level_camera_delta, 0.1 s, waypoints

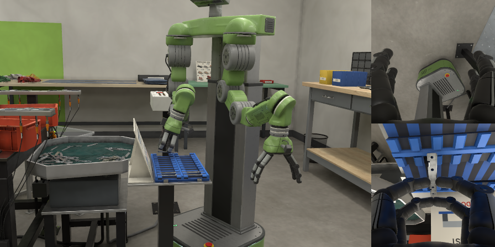R -86 393 1458, -35 94 -3, 11 1 -99, 6, tips 18 -11 131, 18 11 131, -18 6 130, -18 -6 130. L 315 400 1163, 0 100 0, -99 0 -10, 126, tips 18 74 147, 18 -74 147, -18 -74 147, -18 74 147. Base. Camera 514, 0 18 98, 100 -2 0

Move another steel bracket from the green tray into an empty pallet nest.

R510502434500498499494t500506496i500492496m500493496r500507496 L499500500501501500500 B500500500
